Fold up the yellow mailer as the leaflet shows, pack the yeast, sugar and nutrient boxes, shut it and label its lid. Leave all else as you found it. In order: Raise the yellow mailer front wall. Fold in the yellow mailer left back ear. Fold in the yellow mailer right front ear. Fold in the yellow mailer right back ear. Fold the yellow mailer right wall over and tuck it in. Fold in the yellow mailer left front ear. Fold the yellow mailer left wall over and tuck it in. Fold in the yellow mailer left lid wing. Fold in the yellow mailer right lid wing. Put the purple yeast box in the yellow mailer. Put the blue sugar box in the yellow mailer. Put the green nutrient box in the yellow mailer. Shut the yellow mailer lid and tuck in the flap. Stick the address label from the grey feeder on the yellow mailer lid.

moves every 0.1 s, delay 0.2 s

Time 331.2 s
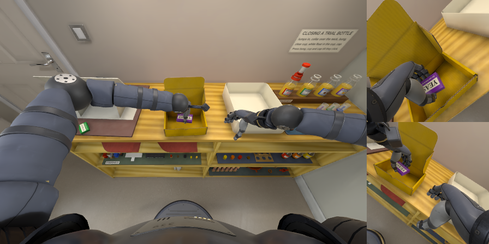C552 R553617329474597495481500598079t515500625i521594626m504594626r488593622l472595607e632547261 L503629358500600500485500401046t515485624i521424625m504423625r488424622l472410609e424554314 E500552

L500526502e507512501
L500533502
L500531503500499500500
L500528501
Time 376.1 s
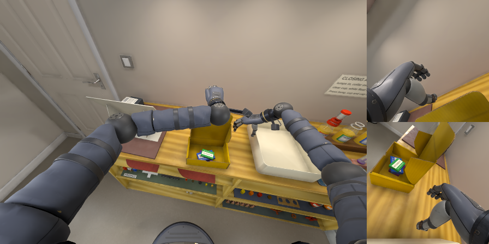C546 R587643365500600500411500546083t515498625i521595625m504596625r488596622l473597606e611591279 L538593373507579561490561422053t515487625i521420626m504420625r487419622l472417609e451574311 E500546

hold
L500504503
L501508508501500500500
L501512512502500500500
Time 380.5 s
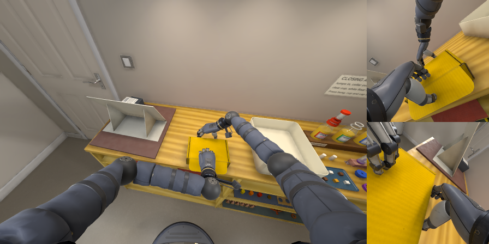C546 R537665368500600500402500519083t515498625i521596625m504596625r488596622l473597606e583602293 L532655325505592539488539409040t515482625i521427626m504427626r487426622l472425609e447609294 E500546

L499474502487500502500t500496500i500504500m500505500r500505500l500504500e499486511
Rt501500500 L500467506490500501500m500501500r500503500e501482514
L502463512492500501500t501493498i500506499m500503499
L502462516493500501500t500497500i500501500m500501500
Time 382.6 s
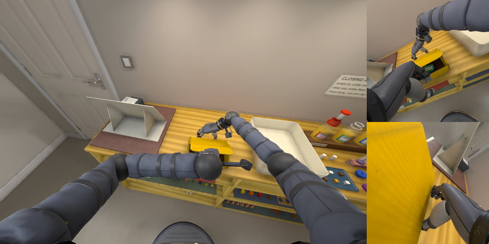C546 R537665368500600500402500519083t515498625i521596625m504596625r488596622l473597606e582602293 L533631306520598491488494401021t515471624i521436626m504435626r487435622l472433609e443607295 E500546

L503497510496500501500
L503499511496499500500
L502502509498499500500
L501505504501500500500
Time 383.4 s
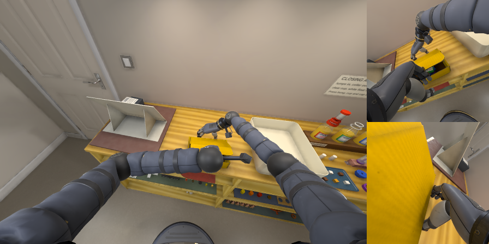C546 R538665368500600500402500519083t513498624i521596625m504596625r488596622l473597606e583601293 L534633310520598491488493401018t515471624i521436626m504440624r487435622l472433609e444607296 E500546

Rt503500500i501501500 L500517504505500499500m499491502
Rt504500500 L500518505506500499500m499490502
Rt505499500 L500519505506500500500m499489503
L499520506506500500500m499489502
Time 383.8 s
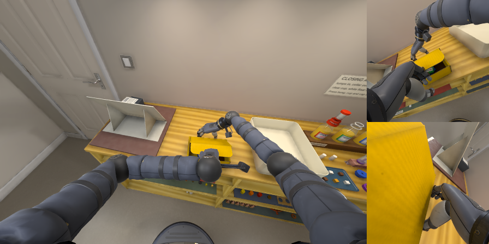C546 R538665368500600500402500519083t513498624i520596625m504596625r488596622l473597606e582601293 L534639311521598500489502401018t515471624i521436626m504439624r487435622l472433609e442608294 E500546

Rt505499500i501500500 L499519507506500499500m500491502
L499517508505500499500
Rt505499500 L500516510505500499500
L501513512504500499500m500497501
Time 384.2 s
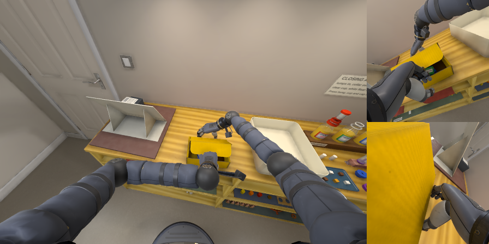C546 R537665368500600500402500519083t514498624i521596625m504596625r488596622l473597606e582601293 L534646313522597509489511401022t515471624i521436626m504432626r487435622l472433609e440611292 E500546

L501511513503500500500m500498500e499498502
L501509513m500499500
L501506511m499500500
L499499498m500501500
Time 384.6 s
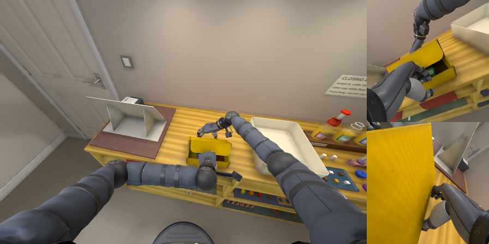C546 R537665368500600500402500519083t516498624i521596625m504596625r488596622l473597606e582601293 L535650318522597513489516402022t515471624i521436626m504431626r487435622l472433609e440611291 E500546

L497493484
Rt502499500 L496488476498500500500
L495485474496500500500t500505500i500496500m500496500r500496500l500495500e499500499
Rt501499500 L490487472496501499500t500513500i500487500m500487500r500489500l500487500e493501498
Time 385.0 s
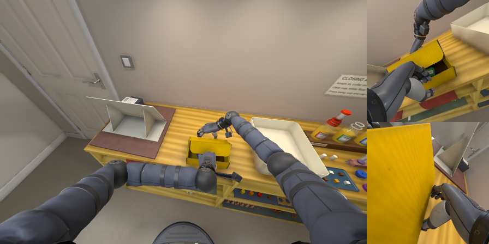C546 R537665368500600500402500519083t517497624i521596625m504596625r488596622l473597606e582601293 L534648314522597513489515402022t515471624i521436626m504433626r487435622l472433609e440611291 E500546

L486488471497501498500t500518500i500482500m501484499r500483500l499483500e487504495
Rt499500500 L486479475499500497500m500486499r500486500l501487500e489502497
Ri499500500 L490468484500500496500m500494500e495496503
Rt499501500 L496464501501500499500m500499500l501498500
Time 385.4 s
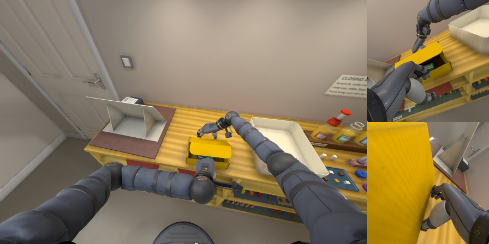C546 R537665368500600500402500519085t517496624i522596625m504596625r488596622l473597606e582601293 L529642303525596509489512401053t515487624i521419626m504418625r487420622l472417609e436612290 E500546

L502467518500500503500
Rt499501500 L507478536498500508500m500501500
L509489549497499511500e517476520
L509494554497499512500e519474520
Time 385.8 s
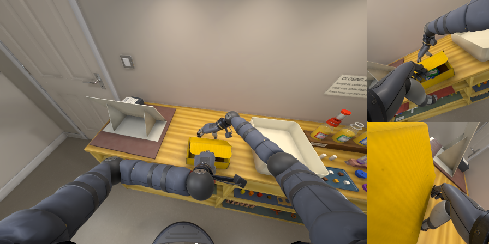C546 R537665368500600500402500519084t516497624i521596625m504596625r488596622l473597606e583602293 L529629307524597509489512401058t515490624i521417626m504417625r487417622l473415609e437609293 E500546

L508494551497499512500e520475517
L505496532e514485510
L502498511500500502500
hold
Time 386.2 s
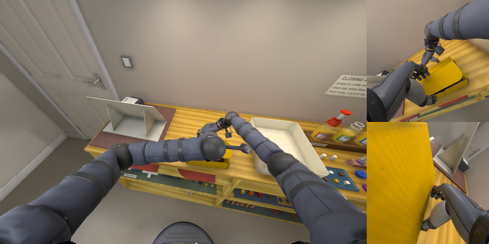C546 R537665368500600500402500519083t515498624i521596625m504596625r488596622l473597606e582602293 L532627328506600504489505401058t515490624i521417626m504417625r487417622l473415609e445599301 E500546

hold
hold
hold
L502511510498500503500
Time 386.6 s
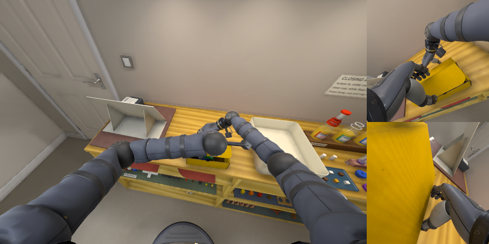C546 R537665368500600500402500519083t515498624i521596625m504596625r488596622l473597606e583602293 L532626329506600505488505401058t515490624i521417626m504417625r487417622l473415609e447597302 E500546

L503521518497501505500t500502500i500498500m500497500r500497500l500497500
L503525515498502504500
L501526508501501502500m500498500
L500525500504500500500
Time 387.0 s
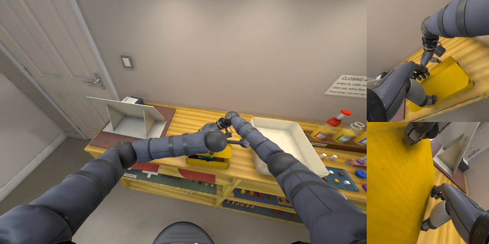C546 R537665368500600500402500519083t515498624i521596625m504596625r488596622l473597606e582601293 L533633334501600502487502401061t515491624i521416626m504415625r487415622l472412609e448598302 E500546

L499524494508500499500m500501500r500501500
L498523491512500499500t500497500e493511492
L498521492515500498500
L499517495517500497500t500496500
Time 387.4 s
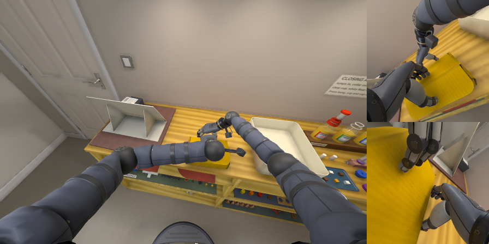C546 R537665368500600500402500519083t515498624i521596625m504596625r488596622l473597606e583602293 L533643333501600510486510401064t515494624i521415626m504415625r487414622l472411609e448601299 E500546

L500513497517500498500
L500507499511500499500t500495500
hold
Ri501500500 L500501501501500499500
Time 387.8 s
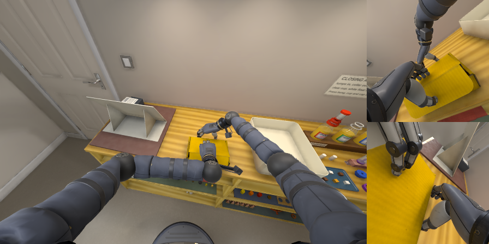C546 R537665368500600500402500519083t515498624i520596625m504596625r488596622l473597606e583602293 L533649332504594533487533407063t515493624i521415626m504415625r487415622l472412609e446607295 E500546

Lt501495501
hold
hold
hold
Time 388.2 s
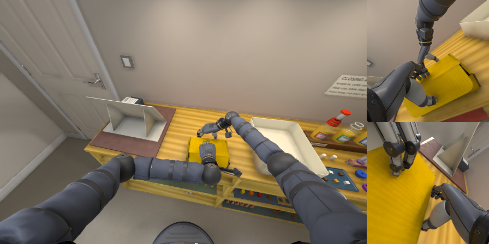C546 R537665368500600500402500519083t515498624i521596625m504596625r488596622l473597606e582602293 L533649332505594534487534407062t515492625i521415626m504415625r487415622l472412609e446607295 E500546

L500495505497500501500t501500500i500503500m500503500r500503500l500504500
L500490508494500501500t501494500m500502500r500505500l500507500
L501487510493500501500
L501488509493500501500i500502500r500503500
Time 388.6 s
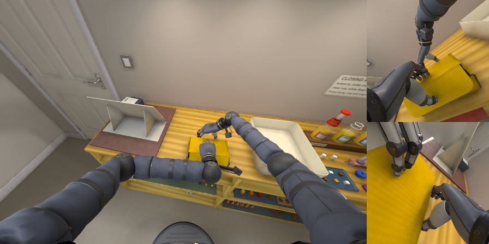C546 R537665368500600500402500519083t515498624i521596625m504596625r488596622l473597606e582602293 L533647333504595530487530405061t516493625i521417626m504417625r487418622l473416610e446606296 E500546

L501488510493500501500t500492500m500501500r500502500l500501500e504489509
L501489509495500501500i500502500m500502500r500502500l500501500
L501493509500500500500
L501497507505500500500l500501500
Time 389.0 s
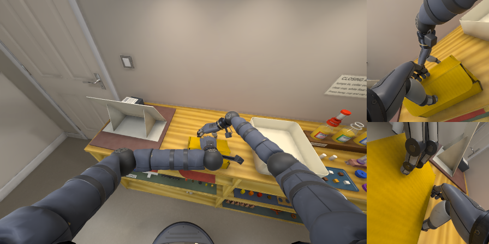C546 R537665368500600500402500519083t515498624i521596625m504596625r488596622l473597606e582601293 L533642336503598520486521403057t515490625i521419626m504418625r487421622l472419609e447601299 E500546

L500501504508499499500
L500504501509499499500
L499506499508500499500
L500505499507500499500
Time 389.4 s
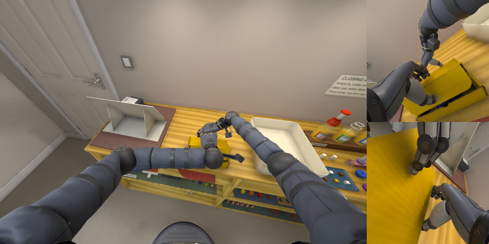C546 R537665368500600500402500519083t515498624i521596625m504596625r488596622l473597606e583601293 L533642338504596529487529405056t515490625i521420626m504419625r487422622l472420609e447602299 E500546

Rt501500500i501499500 L500503501505500499500
L500502501
hold
hold
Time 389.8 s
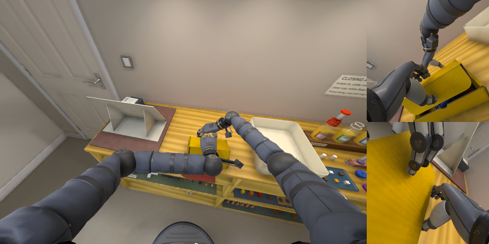C546 R537665368500600500402500519083t515498624i521595625m504596625r488596622l473597606e583601293 L533643338505593535487536407056t515490625i521420626m504419625r487422622l472420609e446603298 E500546

hold
Ri500501500
hold
hold
hold
Rt502500500i501500500
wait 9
Rt501499500
hold
hold
hold
hold
hold
hold
Rt501500501
hold
hold
Rt501500500i501499500
Rt501507501i500496501m500498500
Rt501515501i500492501m500496500
Rt501519501i500490501m500495500
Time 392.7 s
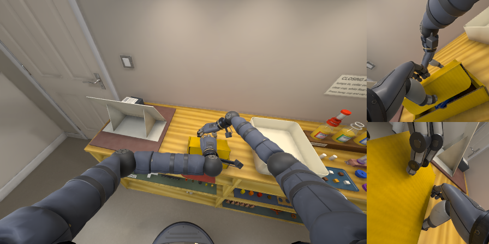C546 R537665368500600500402500519085t515496625i521596625m504596625r488596622l473597606e582601293 L533643338505593535487536407055t515490625i521420626m504419625r487422622l472420609e446604298 E500546

Rt501513500i500493500m500497500
Rt500503500i500499500m500500501
Rt500496500i500502500m500501500
Rt500492500i501504500m500502500
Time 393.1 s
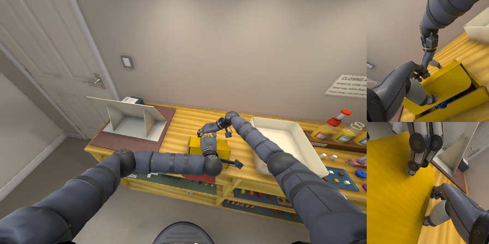C546 R537665368500600500402500519061t515513626i520588626m504591625r488596622l473597606e583601293 L533643338505593535487536407055t515490625i521420626m504419625r487422622l472420609e447604298 E500546

Rt500491500i501504500m500502500 L500501504
Rt500492499m500502500 L500501506
Rt501494499i501503500m500502500 L500503505503500500500
Rt501496499 L500506501506500500500
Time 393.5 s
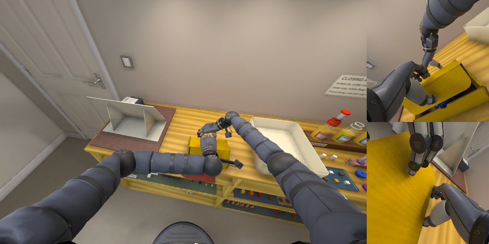C546 R537665368500600500402500519070t515507626i520591626m504593625r488596622l473597606e583601293 L533643338505593535487536407055t515490625i521420626m504419625r487422622l472420609e446603298 E500546

Rt501497500 L499507499505500500500
hold
Rt501498500
hold
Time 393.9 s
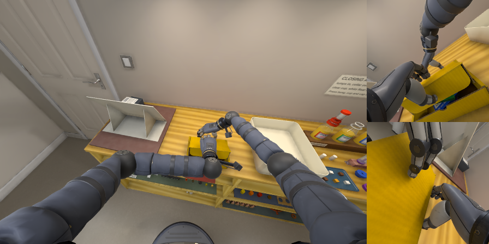C546 R537665368500600500402500519078t514501625i521594626m504595625r488596622l473597606e583601293 L534644338505591540487541410055t515490625i521420626m504419625r487422622l472420609e446605297 E500546

Rt501503500i500498500m500499500
Rt501504500
Rt501502500i500499500
hold
Rt500498500i501501500m500501500
Rt500497500
Ri501501500
Rt501497500i501501500
hold
Ri500501500
Rt501502500i501500500
Rt501505500i500498500m500499500
Rt501507500i500497500m500498500
Rt501504500m500499500
Rt500499500i501500500
Rt500497500i501501500m500501500
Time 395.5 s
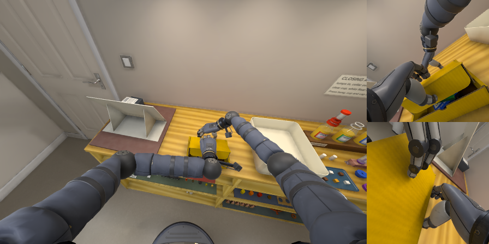C546 R537665368500600500402500519077t514502625i520593626m504595625r488596622l473597606e582601293 L533645338505591540487541410055t515490625i521420626m504419625r487422622l472420609e446605297 E500546

Rt500496500i501502500
Rt501497500
Rt501497500i501502500m500501500
hold
Rt501498500
hold
Rt501501500i500499500
Rt501504500i500498500m500499500
Rt501505500
Rt501501500i501500500
Rt501498500 L499504499503500499500
Ri501501500m500501500 L499507497506499499500e501503498
Rt500497500i500501500 L499509496507499499500t500492499i500503500m500503500r500501500l500501500
Ri500502500 L500508496507500499500r500503500l500503500
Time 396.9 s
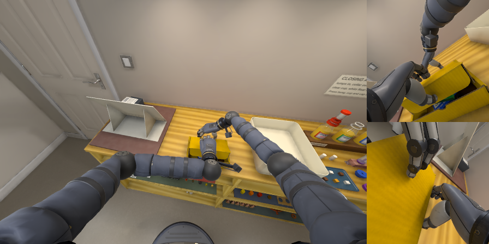C546 R537665368500600500402500519076t515502625i521593626m504594625r488596622l473597606e583601293 L533646338506590544488544411054t515489625i521420626m504419625r487422622l472420609e446605296 E500546

Rt501498500 L500509496506500499500
L499509497505500500500
Rt501501500i501499500m500499500 L499505498497500501500t500497500i500500499m500499500r500499500l500499500
Rt501505500i501497500 L499500499488500502500t500501500i500498500m500498500r500496500l500496500
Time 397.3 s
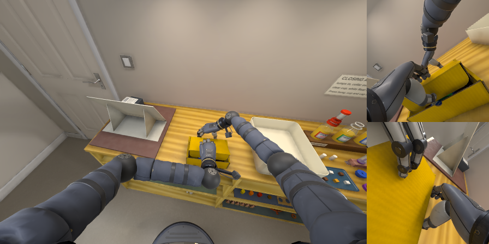C546 R537665368500600500402500519079t514501625i520595626m504595625r488596622l473597606e583601293 L533648336507586550489551415048t515485624i521423626m504422625r487424622l472422609e447607295 E500546

L500498500483500502500t500503500i500496500m500497500r500494500l500494500
Rt501502500i500499500 L500498499482500502500e500492506
Rt500498500i500501500 L499498498482500502500t500501500i500497500
Rt500497500i500502500 L499500498482500503500
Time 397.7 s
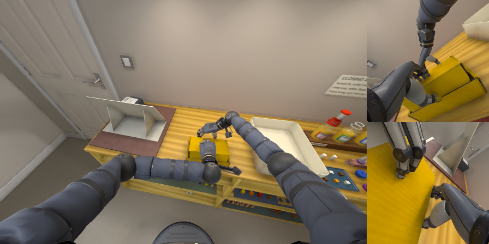C546 R537665368500600500402500519074t515505625i520592626m504594625r488596622l473597606e583601293 L533649335504595532488533406054t515487624i521420625m504418625r487419622l472417609e446606296 E500546

Rt500497500m500501500 L500502500482500503500
Rt500497500 L500503501482500502500
Ri501501500 L500505501485500501500i500501500
R500498500 L500508500488500501500m499503500
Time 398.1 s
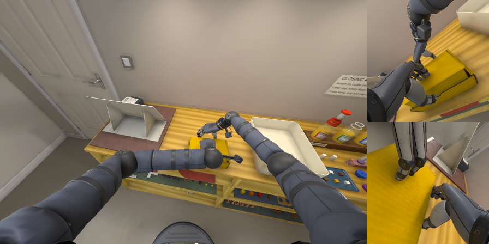C546 R537665368500600500402500519077t514502625i520594626m504595625r488596622l473597606e582601293 L533649334501600510487510401056t515488624i521418625m504417625r487418622l472417609e447604297 E500546

R505484503t501501500 L500510499492500501500
R510467507t501504500i500498500m500499500e513485505 L500512499495500501500
R514457510t500497500i500502500m500501500 L500511498m500502500
R513459509 L500504499
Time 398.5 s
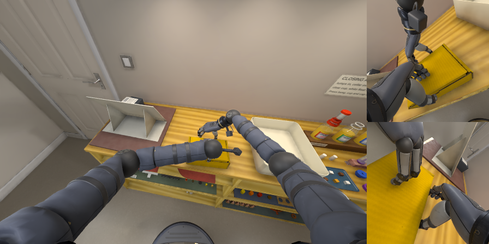C546 R539658369500600500402500519078t515502625i521594626m504595625r488596622l473597606e585599294 L533653333499600494487494401055t515488624i521419625m503419625r487418622l472417609e450604297 E500546

R508474506t500496499 L500495499m501499500e499495503
R503490502 L499494500
hold
hold
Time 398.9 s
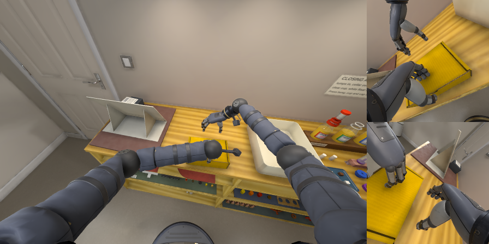C546 R543647372500600500402500519083t515498625i521596626m504596625r488596622l473597606e588594295 L533653333499600493487493401054t515488624i521419625m504419625r487418622l472417609e449603298 E500546

L500498500
L500491499
R500499500 L500482498
L500475498
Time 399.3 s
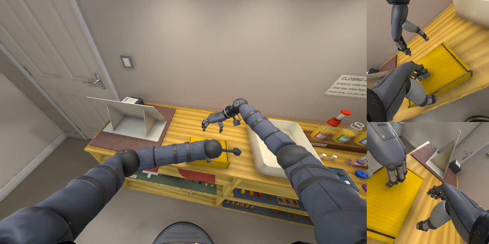C546 R543647372500600500402500519083t515498624i521596626m504596625r488596622l473597606e588594295 L533652333499600493487493401055t515488624i521419625m504419625r487418622l472417609e449603298 E500546

L499473498
L499482498
hold
L500499500
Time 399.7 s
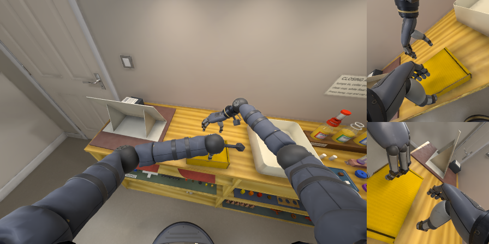C546 R543647372500600500402500519083t515498624i521596626m504596625r488596622l473597606e588594296 L532642332499600493487493401055t515488624i521419625m504419625r487418622l472417609e449600300 E500546

hold
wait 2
R497488484500505500500t500506500i500493500m500492500r500493499l500491503 L476496497500503500500t500502500i500498500m500498500r500498500l500497500e474498502
R495476468500510500500i500490500m500490500r500490499 L451492493501505501500e449497502
R494469459500513500500i500491500m500495500r500496500 L438489491501507502500e437496498
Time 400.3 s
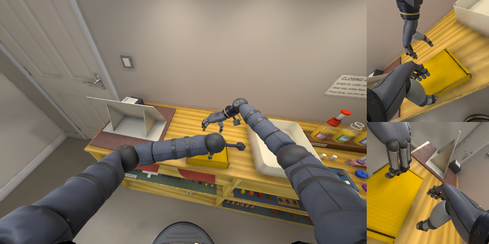C546 R543646371500600500402500519083t515498624i521596626m504596626r488596622l473596606e591594293 L532642332499600493486493401055t515488624i521419625m504419625r487418622l472416609e445600300 E500546

R492468457500513500500t500505500i500497500m500496500r500496500l500498501 L437489489501507502500e436494493
R492469458500512500500t500503501i500501500m500499500 L437489491500507502500e435490489
R493470460500512501500t501515500i500495500m500495499 L438490491500507502500e436487484
R494469461499512501500t500504500i500500499m500499500 L438490492500507502500e437484478
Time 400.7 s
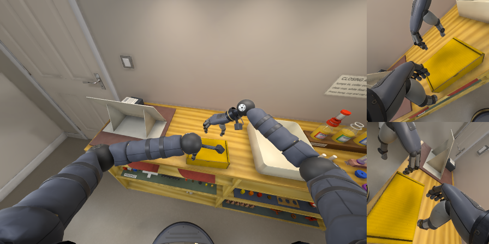C546 R541635357501600500406500535068t515504624i521587626m504588626r488589622l473588609e604595284 L510638329497600495478495403058t515490624i521417625m504417625r487417622l472414609e425598299 E500546

R494470461499512500500t501516498i500492499m500496499 L438490491501507502500e437480473
R495480473499508500500t500495500i500501500m500501501 L438490491501507502500
Rm500501500 L441490491500507502500
L461494495500505501500
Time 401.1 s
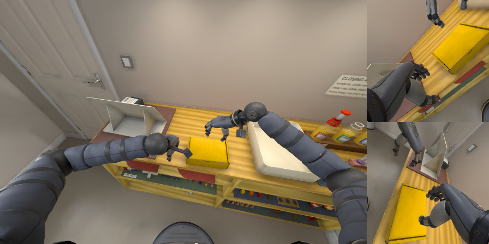C546 R538623340500600501414500551055t515514624i521584625m504585625r488587621l473588609e614592274 L483633325494600497468495405058t515490624i521417625m504417625r487417622l472414609e398591290 E500546

L485498499
R501501501
hold
hold
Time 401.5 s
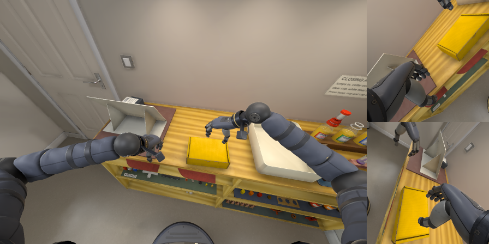C546 R538620338500600500416500554061t515509625i521585626m504586625r488587621l473588609e616591274 L466631323492600498461495408058t515490624i521417625m504417625r487417622l472414609e383584279 E500546

hold
hold
R499499500
hold
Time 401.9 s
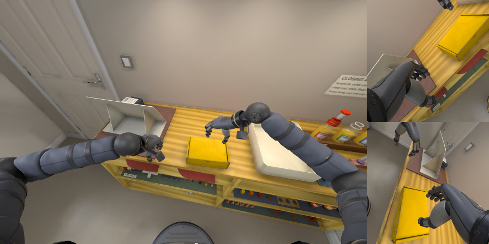C546 R538621337500600500415500553061t515509625i521585626m504586625r488587621l473588609e615591274 L466630323492600498462495408058t515490624i521417625m504417625r487417622l472414609e382584280 E500546

hold
hold
hold
B500500501
